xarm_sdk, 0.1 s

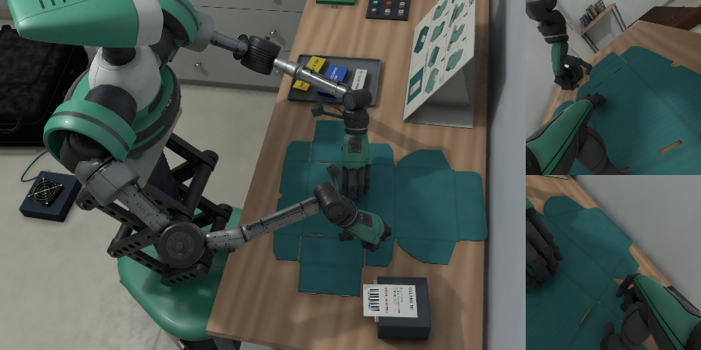R 631 -119 35, -13 -3 -99, 95 27 -13, 29, tips 16 16 107, 16 78 107, 6 44 74, -10 40 67, -21 39 59. L 556 82 9, -2 -1 -100, -19 98 -1, 96, tips 15 36 107, 21 -130 107, 5 -127 110, -13 -131 104, -31 -124 84. Base. Camera 744 -859 1290, -26 56 -79, 95 29 -11
right.set_servo_cartesian([631.4, -119.4, 34.9, -172.5, -0.2, 105.6])
right.set_gripper_position(260)
right.move_thumb(15.9, 16.3, 106.8)
right.move_index(16.3, 77.5, 107.5)
right.move_middle(6.3, 43.9, 74.5)
right.move_ring(-9.8, 40.4, 66.5)
right.move_little(-21.0, 38.6, 59.2)
left.set_servo_cartesian([556.0, 82.3, 8.6, -179.6, -1.1, -169.3])
left.set_gripper_position(850)
left.move_thumb(15.4, 35.7, 107.0)
left.move_index(21.3, -130.0, 106.9)
left.move_middle(4.7, -127.4, 110.0)
left.move_ring(-12.7, -130.6, 104.4)
left.move_little(-30.7, -124.3, 84.3)
base.move(0.0, 0.0, 0.0)

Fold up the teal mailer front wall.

right.set_servo_cartesian([675.9, -132.1, 27.5, -171.3, 0.0, 108.1])
right.set_gripper_position(259)
right.move_thumb(16.2, 16.1, 106.6)
right.move_index(16.3, 77.6, 107.5)
right.move_middle(6.3, 43.9, 73.7)
right.move_ring(-9.9, 40.4, 66.7)
right.move_little(-21.0, 38.8, 59.8)
left.set_servo_cartesian([556.2, 82.3, 13.2, -179.6, -1.2, -169.3])
left.move_thumb(15.1, 36.4, 106.7)
left.move_index(21.2, -130.0, 106.9)
left.move_middle(4.2, -130.5, 108.3)
left.move_little(-31.0, -125.2, 82.9)
base.move(0.1, 0.0, 0.0)
